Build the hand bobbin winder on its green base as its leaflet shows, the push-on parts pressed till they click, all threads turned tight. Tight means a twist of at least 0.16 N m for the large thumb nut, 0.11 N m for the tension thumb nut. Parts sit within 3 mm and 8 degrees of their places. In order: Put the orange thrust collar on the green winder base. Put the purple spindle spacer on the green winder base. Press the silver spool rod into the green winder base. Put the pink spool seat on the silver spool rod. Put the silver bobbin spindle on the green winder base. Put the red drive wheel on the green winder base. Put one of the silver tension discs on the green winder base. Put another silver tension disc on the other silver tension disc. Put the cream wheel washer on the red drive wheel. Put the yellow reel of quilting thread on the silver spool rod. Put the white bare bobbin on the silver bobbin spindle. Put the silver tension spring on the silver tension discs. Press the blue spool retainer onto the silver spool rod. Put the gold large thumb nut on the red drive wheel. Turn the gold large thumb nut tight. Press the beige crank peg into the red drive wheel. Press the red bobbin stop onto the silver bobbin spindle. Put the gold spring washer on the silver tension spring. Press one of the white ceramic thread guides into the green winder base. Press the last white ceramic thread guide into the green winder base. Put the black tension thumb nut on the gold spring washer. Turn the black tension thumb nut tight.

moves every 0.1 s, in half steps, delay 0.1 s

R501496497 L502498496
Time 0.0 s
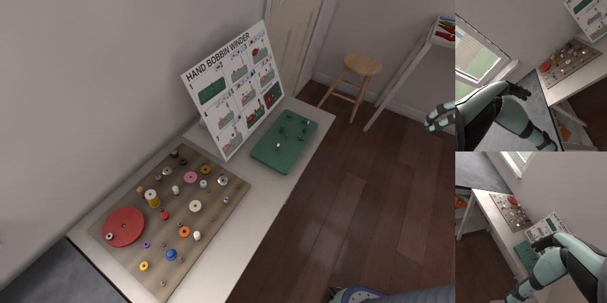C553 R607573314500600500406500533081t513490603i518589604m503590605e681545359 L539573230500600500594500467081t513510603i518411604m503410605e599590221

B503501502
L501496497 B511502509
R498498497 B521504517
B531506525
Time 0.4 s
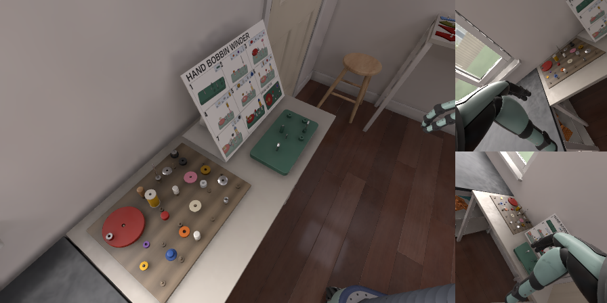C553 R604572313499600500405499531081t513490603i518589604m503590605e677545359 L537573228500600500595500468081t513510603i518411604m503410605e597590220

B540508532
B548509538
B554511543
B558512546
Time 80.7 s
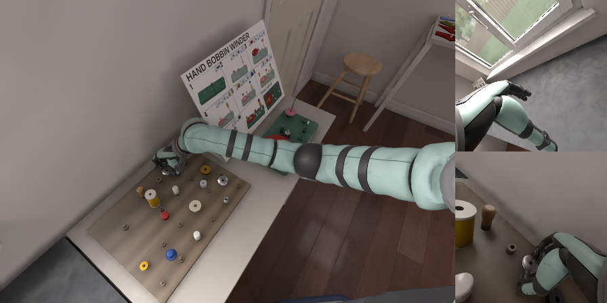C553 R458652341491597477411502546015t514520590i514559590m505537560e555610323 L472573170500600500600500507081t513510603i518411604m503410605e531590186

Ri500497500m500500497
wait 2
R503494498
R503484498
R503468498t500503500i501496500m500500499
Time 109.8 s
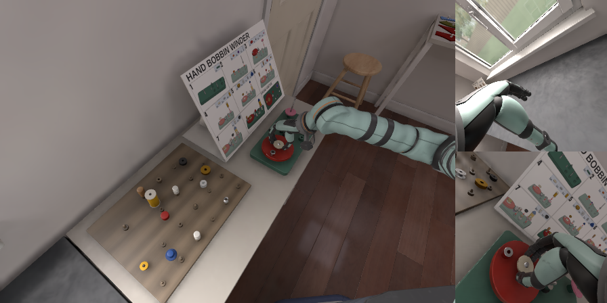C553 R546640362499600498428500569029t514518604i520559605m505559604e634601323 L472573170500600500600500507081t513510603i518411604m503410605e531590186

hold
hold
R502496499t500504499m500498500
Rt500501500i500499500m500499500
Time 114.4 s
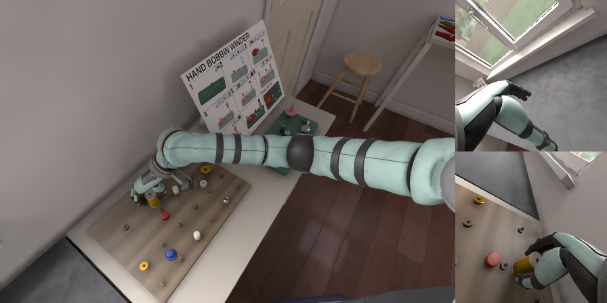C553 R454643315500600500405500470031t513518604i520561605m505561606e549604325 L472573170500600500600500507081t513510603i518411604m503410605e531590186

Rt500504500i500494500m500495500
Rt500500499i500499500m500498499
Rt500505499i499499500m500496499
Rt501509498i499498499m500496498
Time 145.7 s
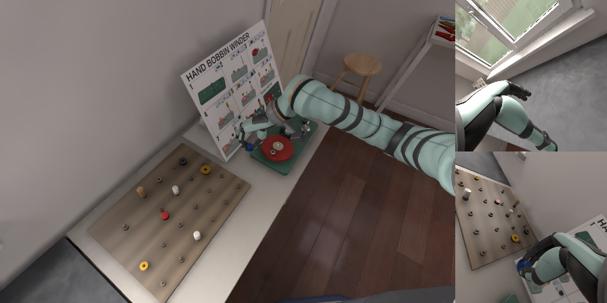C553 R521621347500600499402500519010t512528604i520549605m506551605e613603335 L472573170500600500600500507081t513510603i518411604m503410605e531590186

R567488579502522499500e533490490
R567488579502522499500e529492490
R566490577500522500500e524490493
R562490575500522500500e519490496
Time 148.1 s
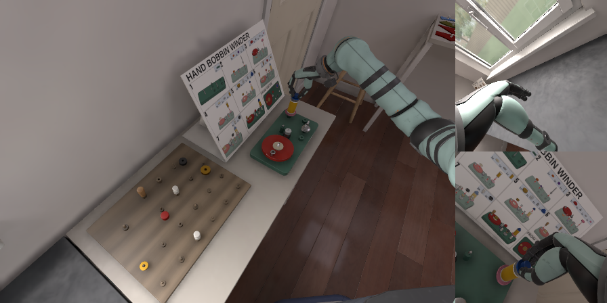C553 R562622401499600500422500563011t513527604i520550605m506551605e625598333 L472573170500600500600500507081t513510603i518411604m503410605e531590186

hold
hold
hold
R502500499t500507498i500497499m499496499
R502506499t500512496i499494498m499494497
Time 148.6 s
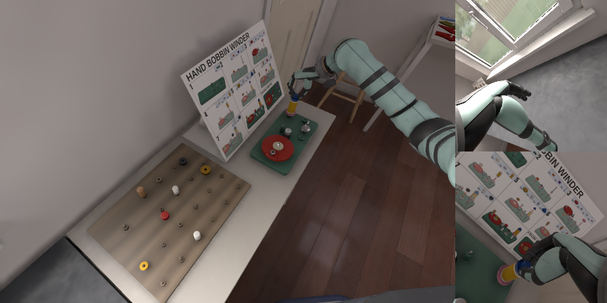C553 R562622401499600499422500563011t513527604i520550605m506551605e625598333 L472573170500600500600500507081t513510603i518411604m503410605e531590186

R502510496t500513496
R502512496
R503520498t501514496i499494498m500494498
R503526501t501516495i499493498m500493498
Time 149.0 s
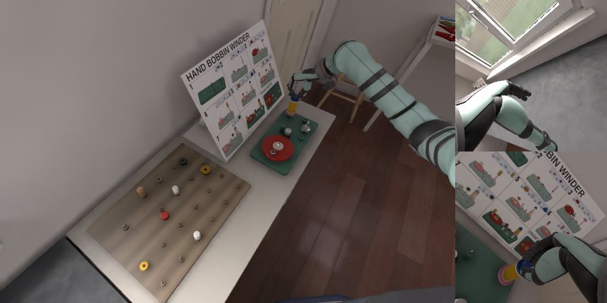C553 R562624401498600499422499563009t512528604i520548605m505550604e625599333 L472573170500600500600500507081t513510603i518411604m503410605e531590186

R503526501t503518493i498492497m500492497
R503524501
R501512502
R503500501
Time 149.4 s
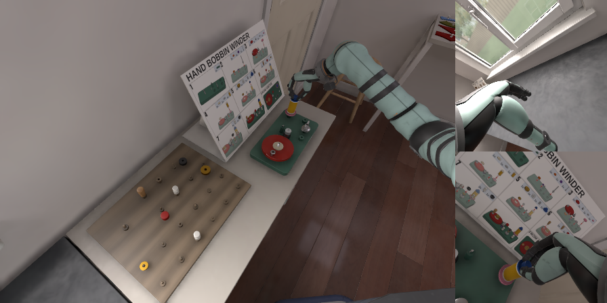C553 R562624401498600500422499563008t512529604i520548605m505550604e625599333 L473574169500600500600500507081t513510603i518411604m503410605e531590186

R503498501
hold
hold
R502496499t501514495i499494498m500494498
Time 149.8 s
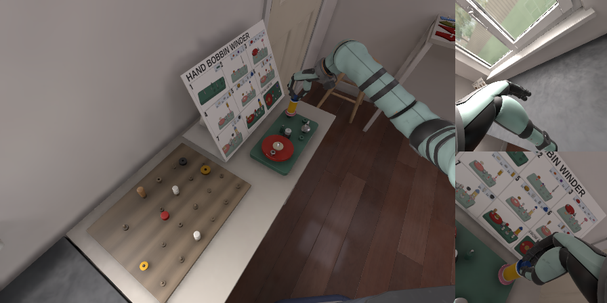C553 R562624401499600499422500563008t513529604i519548605m505550604e625598333 L472573170500600500600500507081t513510603i518411604m503410605e531590186

Rt500505499i500498499m500498499
R502494499t500499500i500501500m500501500
R501492497t500499500i500501500
R496490493t500499500i500502500m500502500
R485490483501498502500t500498500i500502500m500502500e495508499
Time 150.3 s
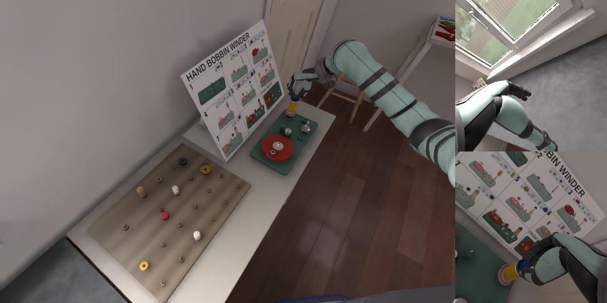C553 R562623401499600499422500563012t513526604i520550605m505552605e625598333 L472573170500600500600500507081t513510603i518411604m503410605e531590186

R463492461500494500500t500495500i500507500m500506500e493514495
R444498443500490500500t500489500i500512500m500511500
R432504431500486500500i500511500
R426508425500486500500
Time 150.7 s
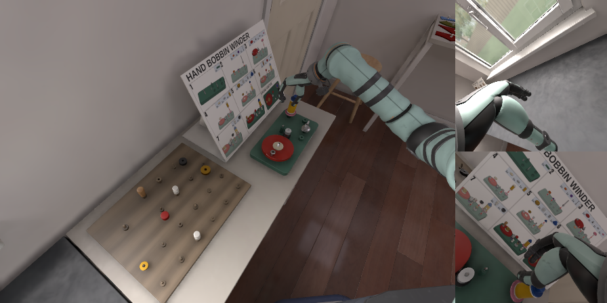C553 R552623391499600499419500558028t513519604i520559605m505560605e624600332 L472573170500600500600500507081t513510603i518411604m503410605e531590186

R424510424500486500500e473522497
R424510424500486500500e467524499
R424510424500486500500i500501500
R425512426498486501500
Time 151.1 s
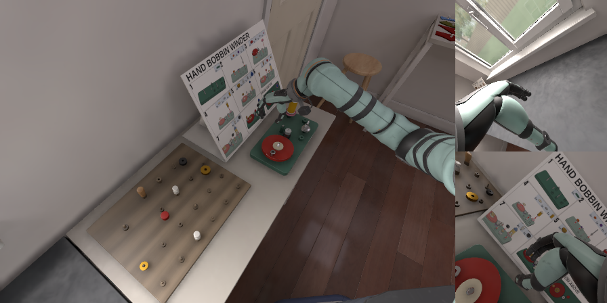C553 R536626374500600500413500550036t513515604i520563605m505563605e619604331 L472573170500600500600500507081t513510603i518411604m503410605e531590186

R425512426499486503500
R422512425501484502500e447524501
R422512425500484500500e440524500
R421512428498486501500e436520500
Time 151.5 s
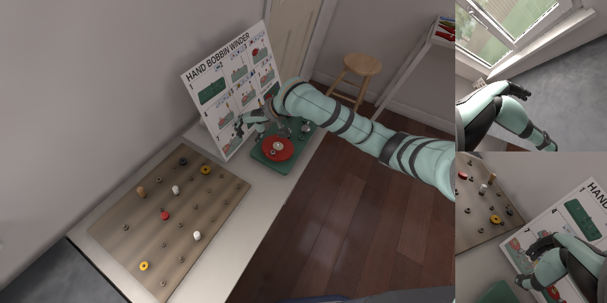C553 R518630357500600500408500539036t513515604i520564605m505563605e609609332 L472573170500600500600500507081t513510603i518411604m503410605e531590186

R418512434498486501500e430518499
R415512441500486500500e425516498
R410516457500486500500e419512496
R414522476500486500500e420508493
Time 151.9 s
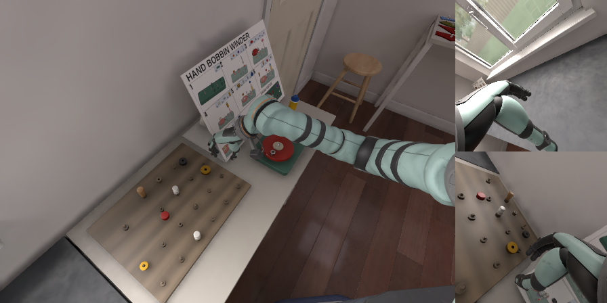C553 R499633343500600500404500529036t513515604i520564605m505563605e593613331 L472573170500600500600500507081t513510603i518411604m503410605e531590186

R441528490
R473530497499496503500
R492518498
R502504499501500502500
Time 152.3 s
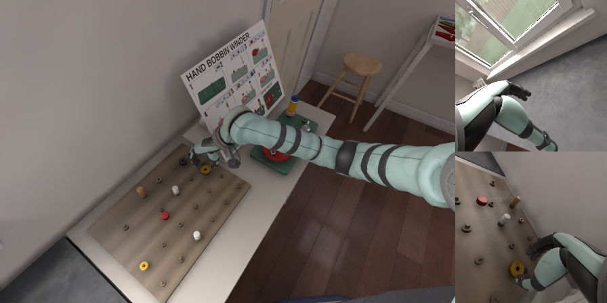C553 R488640341500600499403501524036t513515604i520564605m505564605e582614329 L472574170500600500600500507081t513510603i518411604m503410605e531590186

hold
hold
R502512499
R502528499
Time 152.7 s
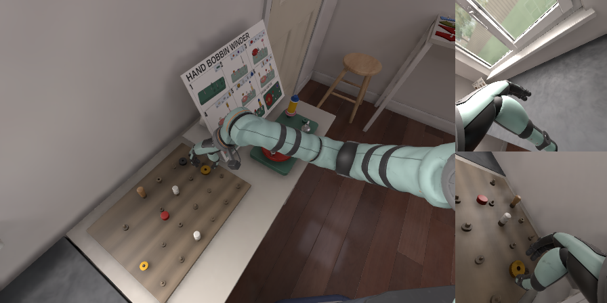C553 R488641341500600500403500524036t513515604i520564605m505564605e582615329 L472573170500600500600500507081t513510603i518411604m503410605e531590186

R503530498
R503524498
R503514498
R502502499
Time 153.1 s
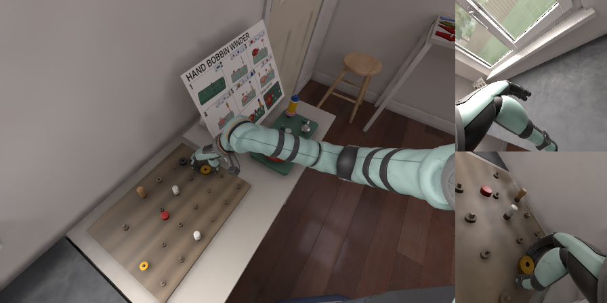C553 R488648341500600500403500524036t513515604i520564605m505564605e583616327 L472573170500600500600500507081t513510603i518411604m503410605e531590186

hold
Ri500500501
Rt500503500i500499500m501498500
Rt500505500i500496500m501496500
Ri500495500
Rt500504500m500496500
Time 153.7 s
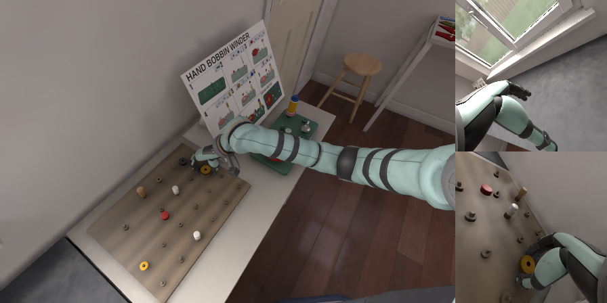C553 R488648341500600500403500524032t513517604i520563605m506562605e583617327 L472573170500600500600500507081t513510603i518411604m503410605e531590186

Rt500503500i500496500m500496500
Rt500503500i500495500m500496500
Rt500501500i500499500m499500500
Rt500506499i500499499m499499499
R503492498t501508498i500498499m500498499
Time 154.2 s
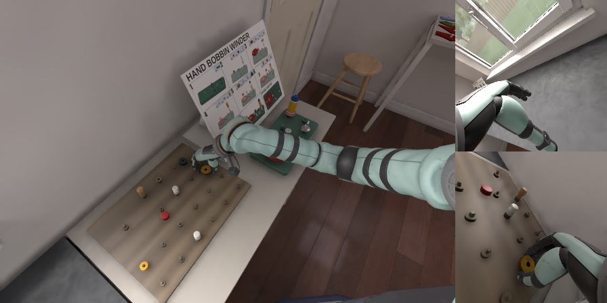C553 R488648341500600500403500524026t513520604i520558606m506558605e583617327 L472573170500600500600500507081t513510603i518411604m503410605e531590186

R506474499500498500500t501508498i499496499m500496499
R512454500500494500500
R536446509500484500500t500506499
R562444519500474500500
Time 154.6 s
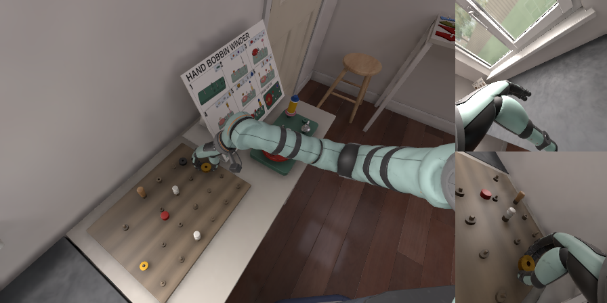C553 R489643341500600500402500522024t513521604i520558605m505558605e583615329 L472573170500600500600500507081t513510603i518411604m503410605e531590186

R579460524500466500500e566470526
R584480525500462500500e569476515
R584490525500462500500e567474512
R584492525499464498500e562474508
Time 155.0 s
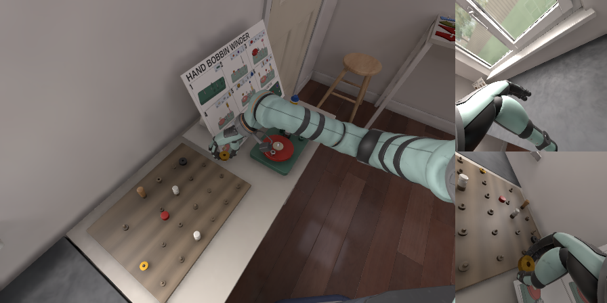C553 R505635347499600500400499498024t513521604i520558605m505558605e597608335 L473573170500600500600500507081t513510603i518411604m503410605e531590186

R585490527499462498500e556474505
R585490527499462498500
R587490526500462500500
R587492526500462500500
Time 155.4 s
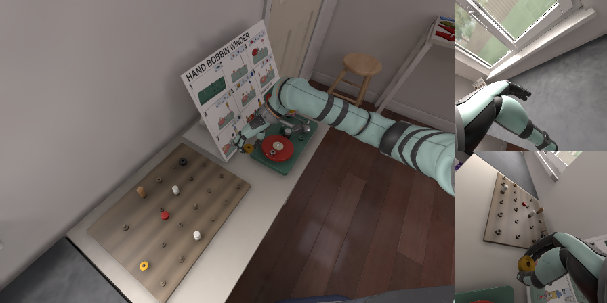C553 R523634353500600500405500470024t513521604i520558605m505558605e611603336 L472573170500600500600500507081t513510603i518411604m503410605e531590186

R584494525499464498500
R579494524499466498500e527478503
R561500518499472498500
R541508511499482498500
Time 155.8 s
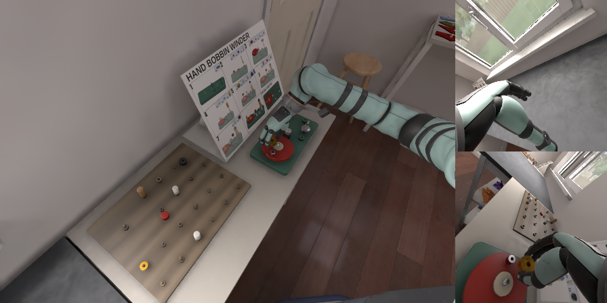C553 R540633359499600500417499445024t513521604i520558605m505558605e620597337 L472573170500600500600500507081t513510603i518411604m503410605e531590186

R522504506500490500500
hold
hold
hold
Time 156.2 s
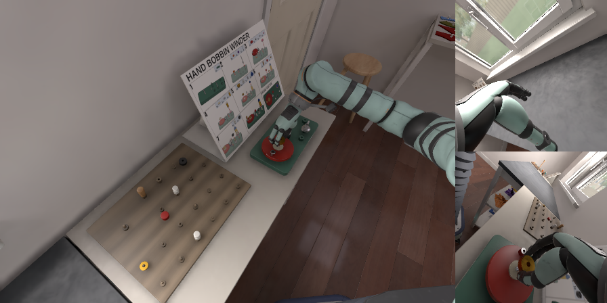C553 R546634361499600500422499437024t513521604i520558605m505558605e621596336 L472573170500600500600500507081t513510603i518411604m503410605e531590186

R503502498
R503506498502502499500
R502504499500510500500
R502500499500518500500
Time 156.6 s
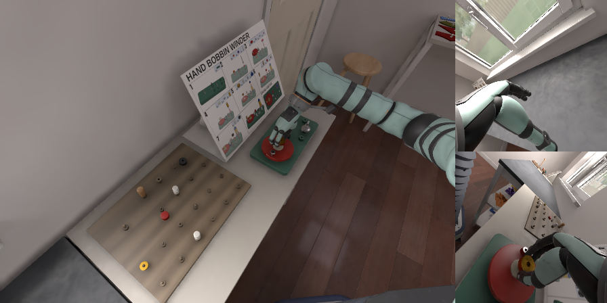C553 R546636361500600500421500439024t513521604i520558605m505558605e621597336 L472573170500600500600500507081t513510603i518411604m503410605e531590186

R503500498500526500500
R503502498500532500500
R502500499500526500500
R501500497500518500500
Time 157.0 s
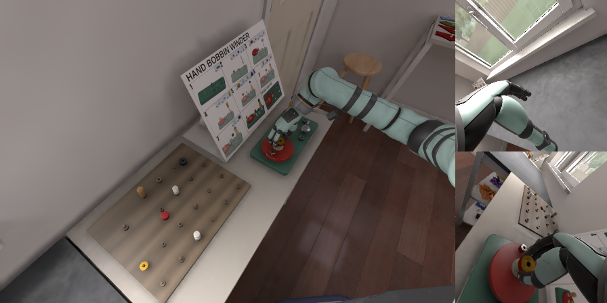C553 R546637361500600500410500456024t513521604i520558605m505558605e624599333 L472573170500600500600500507081t513510603i518411604m503410605e531590186

R501498497501510502500
hold
hold
R502498499500506500500
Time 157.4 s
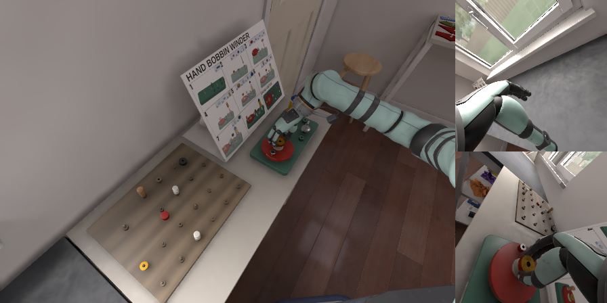C553 R546637361500600500408500462024t513521604i520558605m505558605e625600331 L472573170500600500600500507081t513510603i518411604m503410605e531590186

R502500499500514500500
R501500497500516500500
R501500497500518500500e501514486
R502500499500536500500
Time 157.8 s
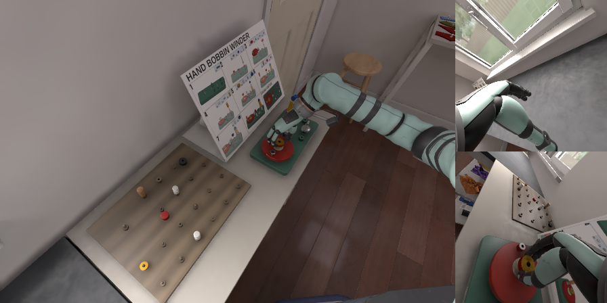C553 R546638361500600500404500471024t512521604i520558605m505558605e626601330 L472573170500600500600500507081t513510603i518411604m503410605e531590186

R502498499500558500500
R502498499500578500500e516528456
R502498499500592500500e506540450
R502498499502598499500e490546450
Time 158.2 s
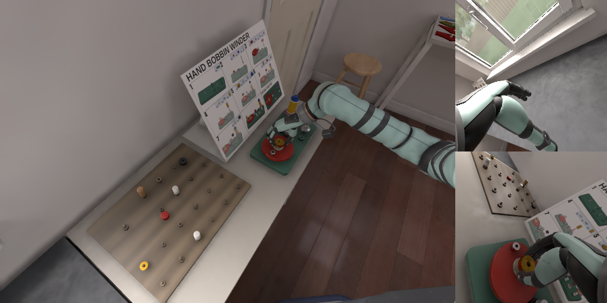C553 R546638361500600499402500520024t512521604i520558605m505558605e629605323 L472573170500600500600500507081t513510603i518411604m503410605e531590186

R501498497502598499500
R501498497501600502500e448560454
R502498499501600502500
R500498500502600499500
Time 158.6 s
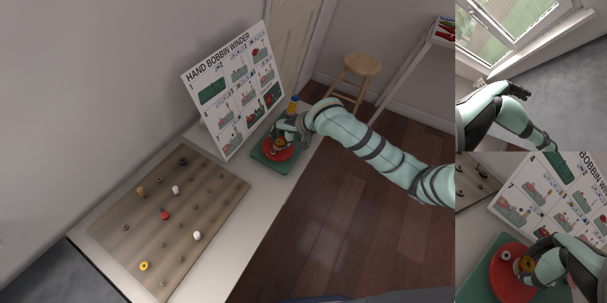C553 R546638361499600499443500582024t512521604i520558605m505558605e624617312 L472573170500600500600500507081t513510603i518411604m503410605e531590186

R500498500501600497500
R502496499501600497500
R501498497501600497500t501509498i500498500
R499498498499600498500
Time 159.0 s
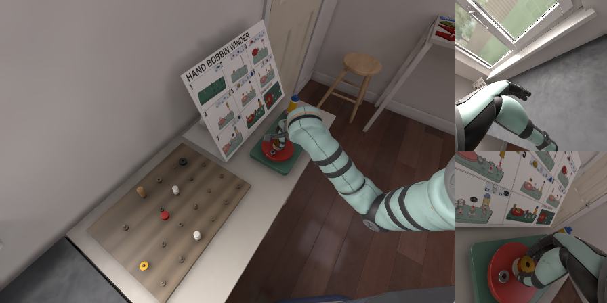C553 R546638362499600500517500599025t511520604i520557605m505557605e598630301 L472573170500600500600500507081t513510603i518411604m503410605e531590186

R501498497498596497500
R501498497500580496500
R501496497500560496500e419480492
R501496497501532497500
